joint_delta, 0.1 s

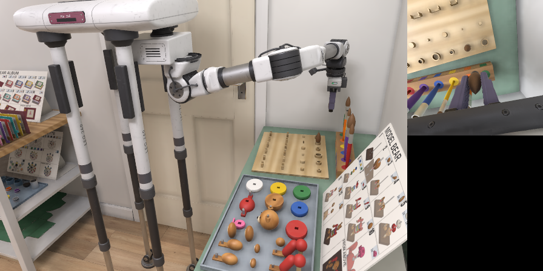R joints 12 105 -95 83 -74 86 -110, 744 290 181, 0 2 -100, 1 100 2, 21. Torso joints 643. Base. Camera 686 -1002 615, -33 85 -41, 94 33 -6

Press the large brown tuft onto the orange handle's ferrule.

R511516516446515535441479 B500500500
